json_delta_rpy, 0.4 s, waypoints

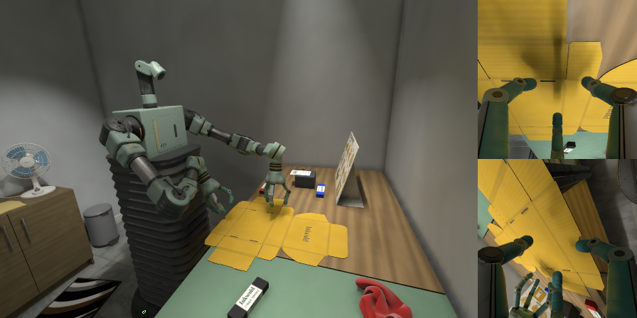R 369 -9 70, 54 0 -84, -42 86 -27, 71, tips 0 -51 147, 35 20 142, -35 20 142. L 568 130 61, 0 -22 -98, 86 49 -11, 78, tips 0 51 147, 39 -22 146, -39 -23 146. Base. Camera 836 -792 561, -41 87 -28, 91 41 -7

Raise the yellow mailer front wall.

{"right": {"position": {"x": -2.2, "y": 11.2, "z": -6.9}, "rotation": {"roll": 0.1, "pitch": 0.0, "yaw": -0.1}, "grip": 0.35, "thumb": {"thumb_x": 0.0, "thumb_y": 17.7, "thumb_z": -12.1}, "index": {"index_x": -6.2, "index_y": -3.6, "index_z": -8.5}, "middle": {"middle_x": 6.2, "middle_y": -3.6, "middle_z": -8.5}}, "left": {"position": {"x": -1.7, "y": -16.2, "z": -7.6}, "grip": 0.42, "thumb": {"thumb_x": 0.0, "thumb_y": -8.4, "thumb_z": -1.4}, "index": {"index_x": -7.0, "index_y": 3.2, "index_z": -1.7}, "middle": {"middle_x": 6.4, "middle_y": 4.0, "middle_z": -1.6}}}
